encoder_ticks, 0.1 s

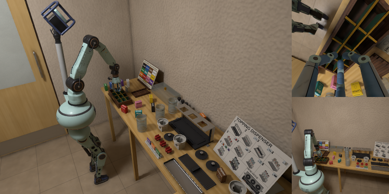R joints -16 25 123 -7 29 19, 383 100 115, -1 -5 -100, 100 6 -2, 15, tips 0 -17 146, 13 7 145, -12 8 146. Torso joints 318. Base. Camera -160 -1641 1130, 38 76 -53, 88 -47 -5
1867,2333,3449,1965,2382,2261,15,0,-17,146,13,7,145,-12,8,146,318,0,0,2048

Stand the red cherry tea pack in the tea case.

1960,2283,3489,1989,2383,2095,17,0,-17,147,15,8,147,-14,9,146,318,0,0,2048
